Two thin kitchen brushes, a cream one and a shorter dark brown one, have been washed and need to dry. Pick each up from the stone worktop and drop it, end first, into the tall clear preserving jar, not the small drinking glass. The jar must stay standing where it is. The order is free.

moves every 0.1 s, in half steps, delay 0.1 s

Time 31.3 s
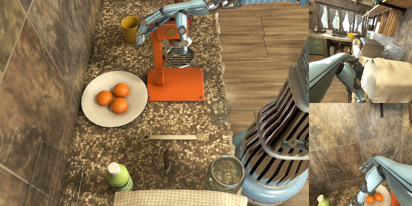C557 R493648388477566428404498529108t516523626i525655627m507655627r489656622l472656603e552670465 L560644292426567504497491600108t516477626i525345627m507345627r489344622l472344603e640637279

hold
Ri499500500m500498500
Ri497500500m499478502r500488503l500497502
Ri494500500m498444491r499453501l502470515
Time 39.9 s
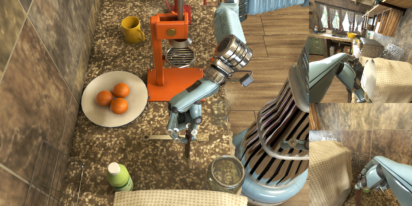C557 R512666325520579442406499466000t517573627i519593627m507569567r490565557l478562550e550655436 L560644292426567504497491600108t516477626i525345627m507345627r489344622l472344603e640637279

R585462473498462499500
R583476475500466500500
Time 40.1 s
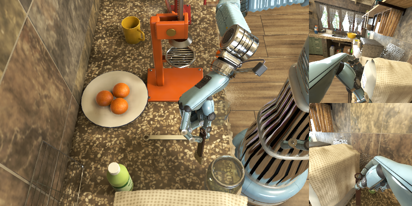C557 R521661322528579445412499453000t517573627i519593627m507569567r490565557l478562550e550653436 L560644292426567504497491600108t516477626i525345627m507345627r489344622l472344603e640637279

R577488477501470498500e501490496
R557496483500476497500t502507497e501496496
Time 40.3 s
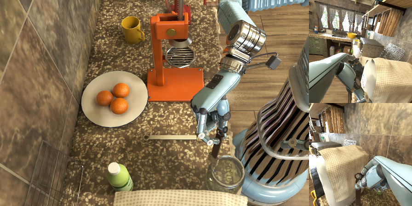C557 R530659320534579450418499443000t517573627i519593627m507569567r490565557l478562550e550652435 L560644292426567504497491600108t516477626i525345627m507345627r489344622l472344603e640637279

R538500489498484499500
R522502494500490500500
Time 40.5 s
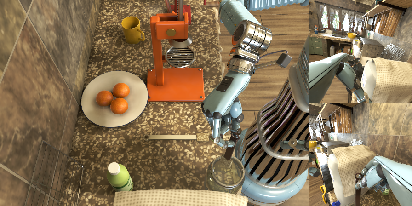C557 R536658318539579452423500437000t517573626i519593627m507569567r490565557l478562550e550653434 L560644292426567504497491600108t516477626i525345627m507345627r489344622l472344603e640637279

hold
hold
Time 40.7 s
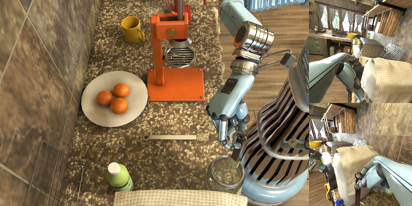C557 R538659317540579454425500434000t518573626i519593627m507568566r490565557l478562550e550653434 L560644292426567504497491600108t516477626i525345627m507345627r489344622l472344603e640637279

hold
hold
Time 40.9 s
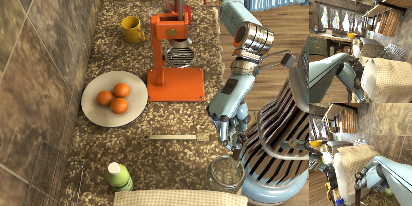C557 R538659317540579454425500434000t518573626i519593627m507568566r490565557l478562550e550653434 L560644292426567504497491600108t516477626i525345627m507345627r489344622l472344603e640637279

R497508498499500502500
R492522494
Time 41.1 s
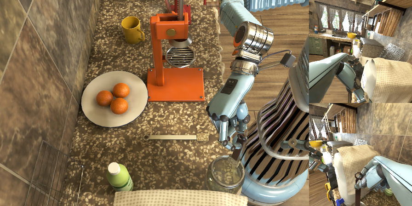C557 R538659317540579454425500434000t518573626i519593627m507568566r490565557l478562550e550653434 L560644292426567504497491600108t516477626i525345627m507345627r489344622l472344603e640637279

R488544489
R485564486
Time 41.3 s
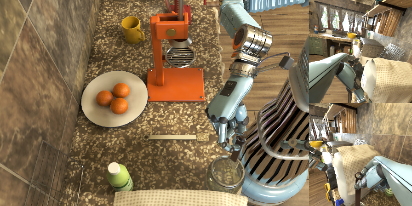C557 R537662316540579454425499434000t518573626i519593627m507568566r490565557l478562550e550656434 L560644292426567504497491600108t516477626i525345627m507345627r489344622l472344603e640637279

R487580488502500497500
R487590490505500494500
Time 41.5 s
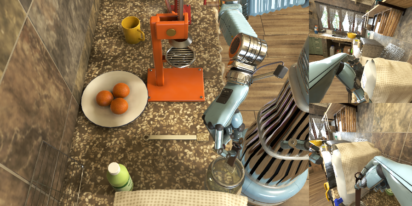C557 R535670315540579454425500434000t518573626i519593627m507568566r490565557l478562550e551661433 L560644292426567504497491600108t516477626i525345627m507345627r489344622l472344603e640637279

R489592492506502492500
R490588490508502493500
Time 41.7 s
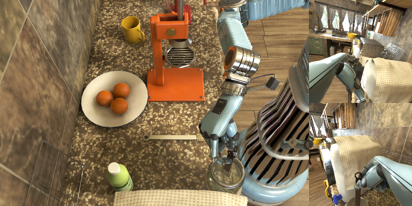C557 R534680314542579456425503434000t518573626i519593627m507568566r490565557l478562550e552666432 L560644292426567504497491600108t516477626i525345627m507345627r489344622l472344603e640637279

R490574493e507526490
R494558495502500497500
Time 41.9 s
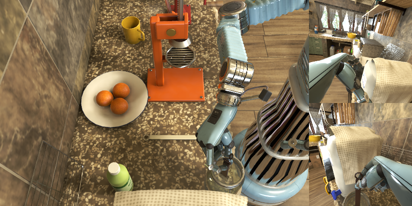C557 R533690313544579458425507435000t518573626i519593627m507568566r490565557l478562550e553669430 L560644292426567504497491600108t516477626i525345627m507345627r489344622l472344603e640637279

R496540499
R498522499t501505499i501494498
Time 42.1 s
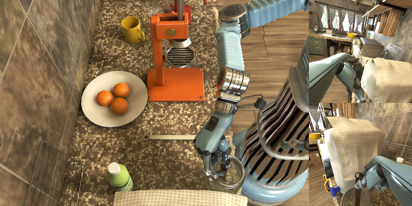C557 R532694312545579458425508435000t518573626i519593627m507568566r490565557l478562550e553670430 L560644292426567504497491600108t516477626i525345627m507345627r489344622l472344603e640637279

R500508500t500502499i500498499
Rt500499500i500501500
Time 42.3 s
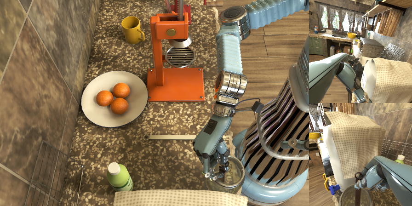C557 R532697312545579458425508435000t518573627i519593627m507568566r490565557l478562550e554672430 L560644292426567504497491600108t516477626i525345627m507345627r489344622l472344603e640637279

Rt500497499i500503500
Rt500496502i500505500
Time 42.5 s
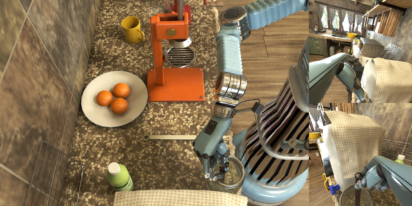C557 R532697312545579458425508435000t518572626i519594627m507568566r490565557l478562550e554672430 L560644292426567504497491600108t516477626i525345627m507345627r489344622l472344603e640637279

Rt499489501i498517500m500500506r500499506l501499505
Rt499493500i498514500m500500508r500499505l501499504
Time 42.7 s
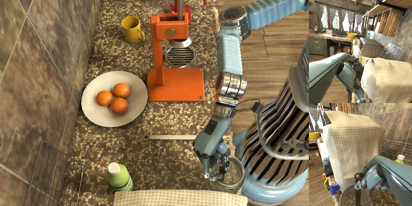C557 R532697312545579458425508435000t517569627i519597627m507568566r490565557l478562550e554672430 L560644292426567504497491600108t516477626i525345627m507345627r489344622l472344603e640637279

R500500500t499501499m500502509r500499510l502499508
Rt499506500i499502500m500501508r500500505l501500503
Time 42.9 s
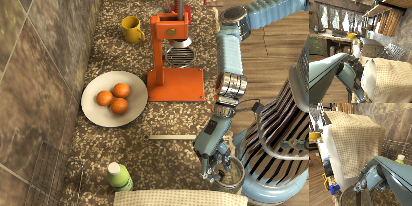C557 R532697312545579458425508435007t517564627i517607627m507568571r491564562l478561554e554672430 L560644292426567504497491600108t516477626i525345627m507345627r489344622l472344603e640637279

Rt499502502m500501507r500501505l502498505
Rt500503500m500500505r500500503l501499504
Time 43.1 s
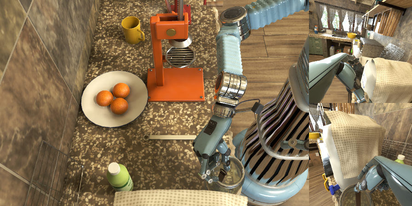C557 R532697312545579458425508435006t516566628i517609627m507569576r491563566l479561558e554672430 L560644292426567504497491600108t516477626i525345627m507345627r489344622l472344603e640637279

Rm500499502
Rr500500503
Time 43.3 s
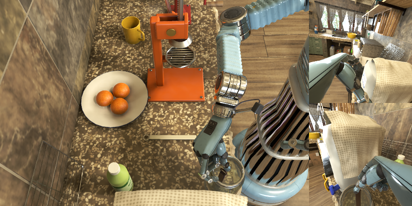C557 R532697312545579458425508435009t517565629i516609627m507572579r491563569l480560561e554672430 L560644292426567504497491600108t516477626i525345627m507345627r489344622l472344603e640637279

Rl500501501
Rr500500502
